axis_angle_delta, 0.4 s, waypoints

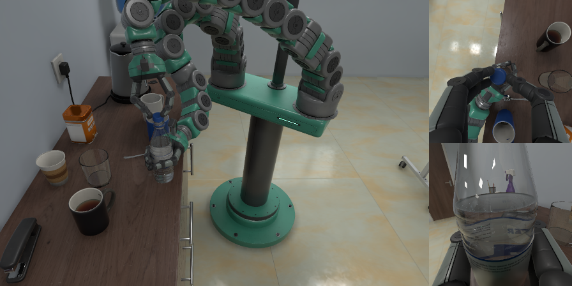R 746 -57 89, 99 12 0, 12 -99 0, 0, tips 0 -10 143, 12 6 145, -12 6 144. L 702 -70 233, 26 38 -89, 66 -74 -13, 21, tips 0 18 145, 12 -18 147, -12 -23 146. Camera 1179 397 635, -68 -40 -61, -53 85 4

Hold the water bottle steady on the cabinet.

right position: 0.0 0.0 -0.2; rotation: 0.05 -1.00 0.06 0.3; thumb: 0.0 0.6 -0.2; index: 0.0 -0.2 -0.1; middle: 0.0 -0.3 -0.1
left position: -0.1 0.1 -0.9; rotation: -0.38 -0.92 -0.06 0.1; gripper: 0.6; thumb: 0.0 -0.5 -0.1; index: 0.0 0.7 -0.2; middle: 0.0 0.3 -0.1
